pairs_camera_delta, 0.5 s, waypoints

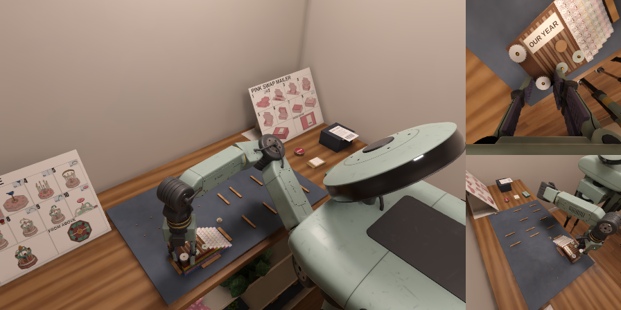R -142 291 914, -1 80 60, 100 0 1, 36. Base. Camera 1685, 1 -80 -60

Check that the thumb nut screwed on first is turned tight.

position x=-7 y=-22 z=-6 rotation rx=-0.1 ry=-16.6 rz=-12.6 | base forward=+0 left=+0 turn_left=+0.0
